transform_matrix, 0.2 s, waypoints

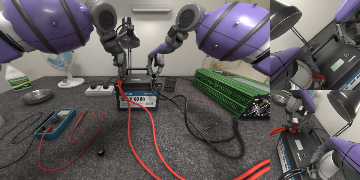R 615 -92 211, -1 0 -100, 78 62 -1, 14, tips 14 33 124, 24 61 125, 6 63 125, -10 40 60. L 613 64 214, -1 1 -100, -99 15 1, 14, tips 17 -33 124, 23 -62 125, 6 -61 125, -10 -41 59. Base. Head 0 29. Camera 202 1 347, 88 0 -48, 0 -100 0
right matrix: -0.624 0.781 -0.011 0.615 0.781 0.624 -0.003 -0.092 0.005 -0.011 -1.000 0.211; gripper: 0.014; thumb: 0.014 0.033 0.124; index: 0.024 0.061 0.125; middle: 0.006 0.063 0.125; ring: -0.010 0.040 0.060
left matrix: -0.152 -0.988 -0.006 0.613 -0.988 0.152 0.008 0.064 -0.007 0.008 -1.000 0.214; gripper: 0.014; thumb: 0.017 -0.033 0.124; index: 0.023 -0.062 0.125; middle: 0.006 -0.061 0.125; ring: -0.010 -0.041 0.059
base: 0.000 0.000 0.000
head: 0.000 0.498

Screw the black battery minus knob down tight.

right matrix: -0.169 0.986 -0.012 0.616 0.986 0.169 0.003 -0.093 0.005 -0.011 -1.000 0.211; gripper: 0.000; thumb: 0.018 0.056 0.115; index: 0.022 0.050 0.121; middle: 0.006 0.050 0.119; ring: -0.010 0.041 0.058
left matrix: -0.606 -0.795 -0.004 0.613 -0.795 0.606 0.001 0.062 0.002 0.004 -1.000 0.214; gripper: 0.000; thumb: 0.015 -0.052 0.118; index: 0.022 -0.052 0.122; middle: 0.006 -0.052 0.121; ring: -0.010 -0.042 0.057
